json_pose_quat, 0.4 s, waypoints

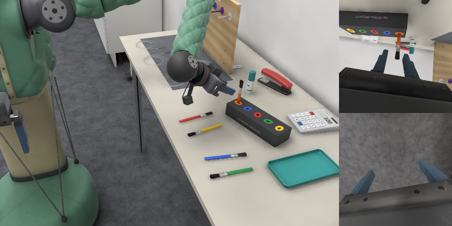R 673 91 229, 0 0 -100, 0 100 0, 110. L 453 731 135, -15 81 -56, -99 -12 10, 37. Camera 1227 278 666, -77 26 -59, 31 95 0
{"right": {"position": [0.673, 0.091, 0.229], "rotation": [0.001, 0.000, -1.000, 0.001], "gripper": 0.110}, "left": {"position": [0.453, 0.731, 0.135], "rotation": [0.277, -0.645, 0.603, 0.379], "gripper": 0.037}}

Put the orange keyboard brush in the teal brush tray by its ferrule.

{"right": {"rotation": [0.000, 0.000, -1.000, 0.001]}, "left": {"position": [0.444, 0.750, 0.122], "rotation": [0.299, -0.695, 0.509, 0.411]}}
